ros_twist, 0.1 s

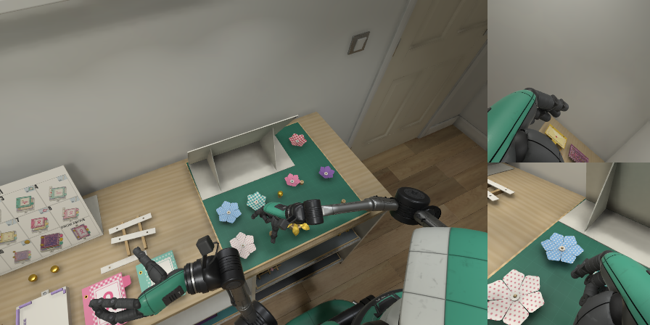R 476 144 912, -9 41 -91, 98 21 0, 65, tips 15 -8 124, 15 101 125, 6 43 74, -10 40 66, -21 39 60. L 383 527 1248, 73 67 -14, 65 -74 -16, 96, tips 15 12 123, 21 -106 124, 4 -106 125, -13 -107 122, -28 -104 102. Base. Camera 141 351 1829, 54 -23 -81, -42 -91 -2

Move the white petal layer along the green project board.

right_twist: {linear: {x: 0.010, y: 0.126, z: -0.002}, angular: {x: 0.43, y: 0.05, z: 0.20}}
right_gripper: {position: 0.064}
right_thumb: {thumb_x: 0.000, thumb_y: 0.000, thumb_z: 0.000}
right_index: {index_x: 0.000, index_y: 0.000, index_z: 0.000}
right_middle: {middle_x: 0.000, middle_y: 0.000, middle_z: 0.000}
right_ring: {ring_x: 0.000, ring_y: 0.000, ring_z: 0.000}
right_little: {little_x: 0.000, little_y: 0.000, little_z: 0.000}
left_twist: {linear: {x: 0.000, y: 0.000, z: 0.000}, angular: {x: 0.00, y: 0.00, z: 0.00}}
left_gripper: {position: 0.096}
left_thumb: {thumb_x: 0.000, thumb_y: 0.000, thumb_z: 0.000}
left_index: {index_x: 0.000, index_y: 0.000, index_z: 0.000}
left_middle: {middle_x: 0.000, middle_y: 0.000, middle_z: 0.000}
left_ring: {ring_x: 0.000, ring_y: 0.000, ring_z: 0.000}
left_little: {little_x: 0.000, little_y: 0.000, little_z: 0.000}
cmd_vel: {linear: {x: 0.000, y: 0.000}, angular: {z: 0.00}}
